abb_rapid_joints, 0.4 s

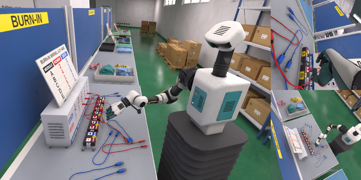R joints -15 40 125 32 -38 -35, 460 -315 962, 63 -24 -74, 60 75 27, 11, tips 17 29 107, 18 65 108, 6 44 74, -10 41 66, -21 39 60. Torso joints 402. Base. Camera 607 555 1619, -31 -84 -44, -95 31 8
MoveAbsJ [-14.6,39.6,125.1,31.6,-38.0,-35.1], vmax, fine, tool0;
g_MoveTo 10.6;
Set_thumb [17.4,29.0,106.5];
Set_index [17.7,65.3,107.8];
Set_middle [6.5,43.8,73.8];
Set_ring [-10.0,40.6,65.9];
Set_little [-21.5,38.8,59.5];
Set_torso [401.5];
Set_base [0.0,0.0,0.0];

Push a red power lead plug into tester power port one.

MoveAbsJ [-13.6,40.1,124.9,33.2,-40.7,-31.6], vmax, fine, tool0;
g_MoveTo 10.3;
Set_thumb [17.5,28.8,106.7];
Set_index [17.7,65.4,107.8];
Set_middle [6.4,43.9,74.0];
Set_little [-20.9,38.9,58.8];
Set_base [-0.1,-0.1,0.0];
